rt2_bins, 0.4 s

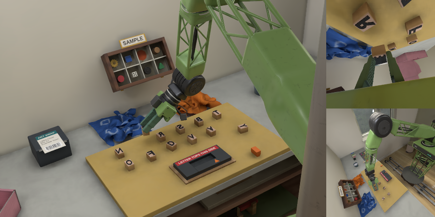R 904 174 86, 6 72 -69, -100 9 1, 30. Base. Camera -321 430 934, 82 -22 -52, -30 -95 -7

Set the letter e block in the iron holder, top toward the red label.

0 114 118 128 128 131 69 195 128 128 128
